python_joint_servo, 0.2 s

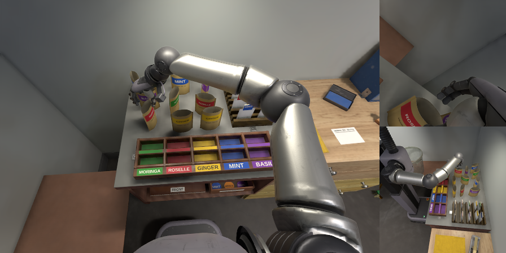R joints 93 18 86 79 -77 -52 -17, 528 120 128, 0 0 -100, 28 96 0, 44, tips 13 13 105, 20 68 106, 5 70 105, -8 34 55. Torso joints 790. Base. Head -4 57. Camera 121 -6 589, 54 -4 -84, -7 -100 0
arm.servo_j([1.619, 0.311, 1.508, 1.376, -1.347, -0.903, -0.292])
arm.gripper.move(0.044)
arm.move_thumb(0.013, 0.013, 0.105)
arm.move_index(0.020, 0.068, 0.106)
arm.move_middle(0.005, 0.070, 0.105)
arm.move_ring(-0.008, 0.034, 0.055)
torso.move(0.790)
base.move(0.000, 0.000, 0.000)
head.move(-0.070, 0.994)

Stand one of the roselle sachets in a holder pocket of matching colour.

arm.servo_j([1.620, 0.312, 1.507, 1.377, -1.346, -0.904, -0.291])
arm.gripper.move(0.050)
arm.move_thumb(0.013, 0.008, 0.105)
arm.move_index(0.020, 0.071, 0.106)
arm.move_middle(0.005, 0.071, 0.105)
